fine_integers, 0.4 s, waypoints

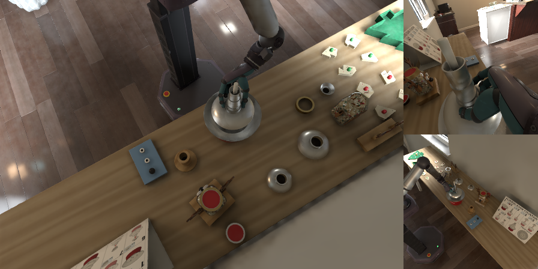R 553 -144 1032, 57 -47 -68, -64 -77 -1, 33, tips 16 13 124, 16 77 125, 6 45 62, -10 43 56, -22 42 51. Base. Camera 812 -409 1776, -30 15 -94, 60 80 -7
55348,-14408,103243,24957,-9115,10994,3306,1641,1308,12441,1565,7736,12521,615,4491,6226,-985,4306,5590,-2213,4166,5066,0,0,0

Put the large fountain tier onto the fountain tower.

55301,-14346,101482,24967,-9121,10985,1780,1801,3639,12030,1781,5513,12028,615,4493,6218,-1004,4245,5573,-2155,4181,5131,0,-1,-1
